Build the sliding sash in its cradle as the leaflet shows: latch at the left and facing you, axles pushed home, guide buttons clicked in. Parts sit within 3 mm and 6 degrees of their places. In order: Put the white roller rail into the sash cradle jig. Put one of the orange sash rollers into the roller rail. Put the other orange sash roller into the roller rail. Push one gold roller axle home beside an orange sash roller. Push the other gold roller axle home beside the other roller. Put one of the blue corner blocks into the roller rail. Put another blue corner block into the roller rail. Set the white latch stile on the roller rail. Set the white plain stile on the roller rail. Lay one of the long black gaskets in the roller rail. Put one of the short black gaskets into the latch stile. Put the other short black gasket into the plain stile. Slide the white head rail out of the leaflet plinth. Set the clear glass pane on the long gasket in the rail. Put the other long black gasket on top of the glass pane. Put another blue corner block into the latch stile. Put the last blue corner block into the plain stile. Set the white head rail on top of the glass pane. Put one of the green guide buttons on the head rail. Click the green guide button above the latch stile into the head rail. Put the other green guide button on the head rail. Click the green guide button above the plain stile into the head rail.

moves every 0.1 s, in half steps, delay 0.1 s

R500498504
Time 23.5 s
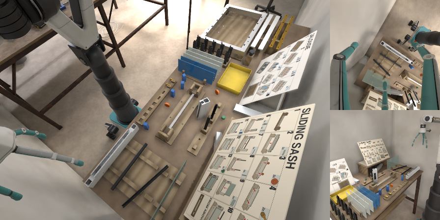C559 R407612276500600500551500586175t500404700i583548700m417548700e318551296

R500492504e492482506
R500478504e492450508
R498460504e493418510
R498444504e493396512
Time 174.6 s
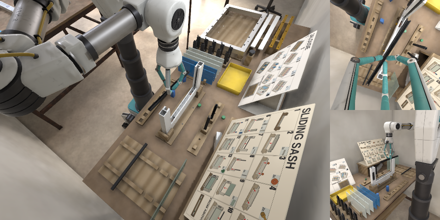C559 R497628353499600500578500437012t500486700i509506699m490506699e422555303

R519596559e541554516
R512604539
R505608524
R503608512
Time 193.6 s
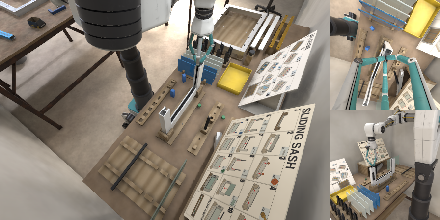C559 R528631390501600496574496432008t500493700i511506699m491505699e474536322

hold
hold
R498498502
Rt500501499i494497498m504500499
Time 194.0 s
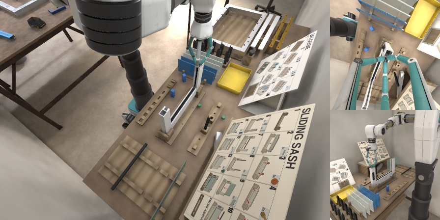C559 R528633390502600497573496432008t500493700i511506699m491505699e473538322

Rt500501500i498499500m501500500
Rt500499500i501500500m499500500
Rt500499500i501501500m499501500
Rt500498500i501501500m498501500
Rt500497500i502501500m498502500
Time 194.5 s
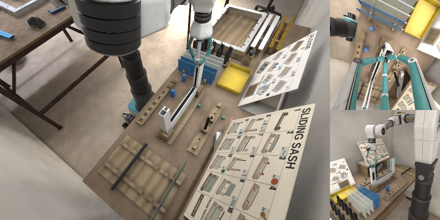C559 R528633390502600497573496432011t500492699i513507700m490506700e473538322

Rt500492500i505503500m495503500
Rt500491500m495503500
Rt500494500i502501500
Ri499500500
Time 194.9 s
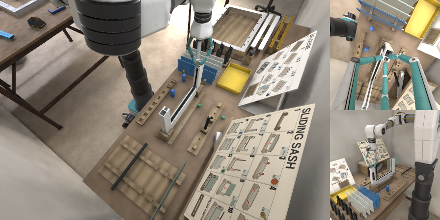C559 R528633390502600497573496432022t500484699i517509700m485509700e473538322

hold
hold
R500494502
R500476502
R500460502
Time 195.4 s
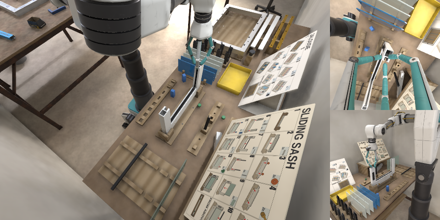C559 R528632390502600497573496432024t500482700i516509700m484510700e473537322

R498462504
hold
hold
hold
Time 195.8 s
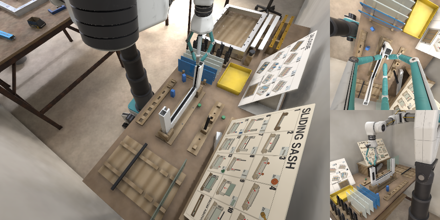C559 R528628390502600497573496432024t500482700i516509700m484510700e472535321

hold
R500482500
R502470492
R506474462500496502500
R508494431500494502500e456494470
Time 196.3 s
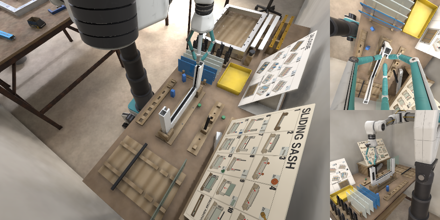C559 R528625389503600497573496432024t500482700i516509700m484510700e472533321

R513514405500494502500e446508463
R514528393502492502500e446514465
R516536387502492502500
R516538387502492500500
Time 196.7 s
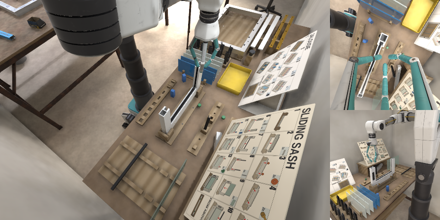C559 R531627372501600498576498436024t500482700i516509700m484510700e462535314

R516540387500492500500
R516538385500492500500
R516538387500492502500
R516538389500492502500
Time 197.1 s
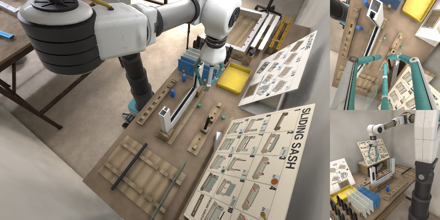C559 R534634352500600499580499439024t500482700i516509700m484510700e454539310

R514544397500492500500e481522489
R513550411500494500500e488520495
R509550439
R504544468
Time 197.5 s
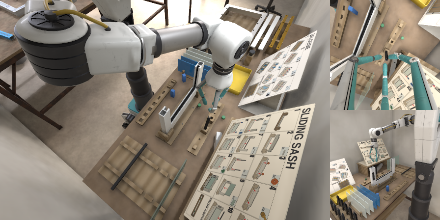C559 R536643334499600500582500443024t500482700i516509700m484510700e452543309

R502528492
hold
R498502504
hold
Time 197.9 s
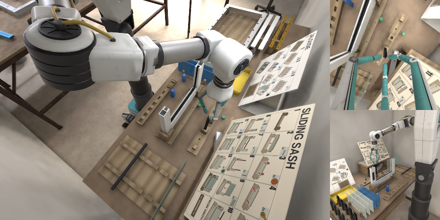C559 R537648332500600500582500443024t500482700i516509700m484510700e453545310

hold
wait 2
R500512504
R500526504
R498538504502500500500
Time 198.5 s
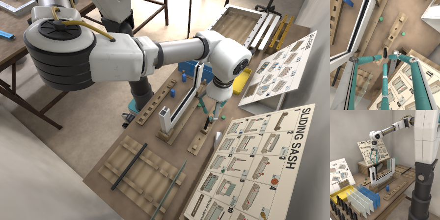C559 R536648332500600500582500443024t500482700i516509700m484510700e453545310

R500538504
R498526504
hold
hold
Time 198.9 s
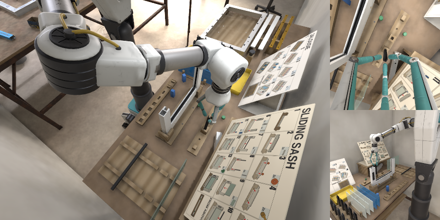C559 R536655332500600501582501443024t500482700i516509700m484510700e454549310

hold
hold
Rt500505500i495497500m505497500
hold
Rt500505500i495497500m505497500
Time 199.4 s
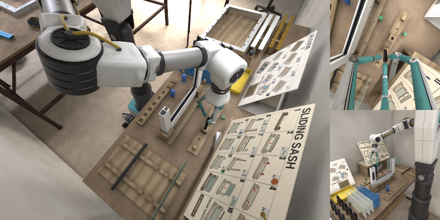C559 R536655332500600501582501443019t500485700i513508700m486508700e454549310

Rt500505500i495497500m505497500
Rt500502500i497498499m503498499
Rt500504498i492496497m507496497
hold
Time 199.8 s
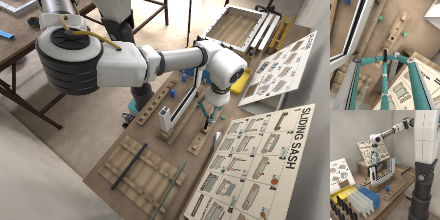C559 R536655332500600501582500443011t500489700i511506700m489506700e454549310

Rt500504498i493497497m507497497
hold
hold
R500476502t500503499
R500456502
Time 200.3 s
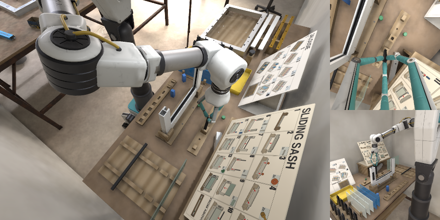C559 R536655332500600501582501443010t500489699i510505699m489505699e453549310

R500438502
R496432502
R486420499e477460489
R472408494504500502500e459454486
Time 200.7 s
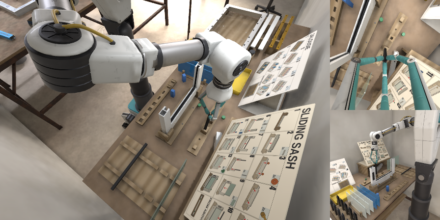C559 R537647332500600501582500443010t500489699i510505699m489505699e452545309

R451402483508498502500e439454479
R430402474512498503500e421460476
R420402470512500503500e409462477
R416402469514500503500
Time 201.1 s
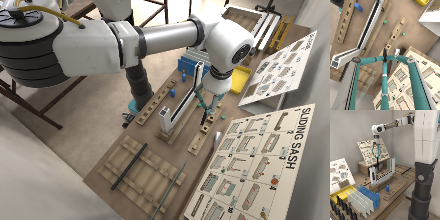C559 R528629328499600505582503444010t500489699i510505699m489505699e438536305

R416404469514500503500
R416404469514500505500
R416404469514498505500
R416404469514498505500
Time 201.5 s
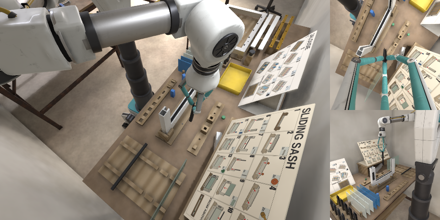C559 R515615324499599512582508444010t500489699i510505699m489505699e425532303

R416406469514498505500
R420410470516500505500
R434438474528500506500e450494503
R451474477541500510500
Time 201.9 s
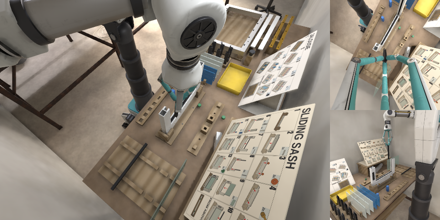C559 R500599318497598521583515446010t500489699i510505699m489505699e411530303

R473508483543500510500
R489526489537500508500i493499497m508498497
R498524498522500505500
hold
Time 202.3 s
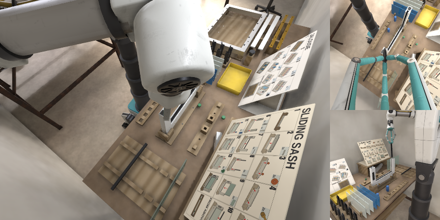C559 R494597316492590543581530451010t500489699i510505699m489505699e409531303

hold
Rm507497498
hold
hold
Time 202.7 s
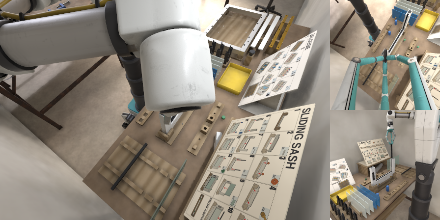C559 R494599316491588547581533452010t500490698i510506699m489506699e410532302

Ri493498498
hold
hold
R496502500
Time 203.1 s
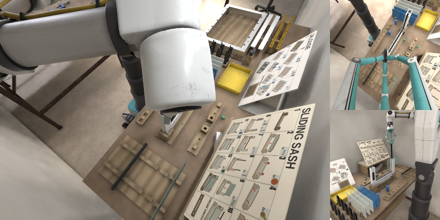C559 R494599316491588547581533452010t500490698i510506699m489506699e410532302

R494506498
R492508498m508497497
R496506502
R498504504
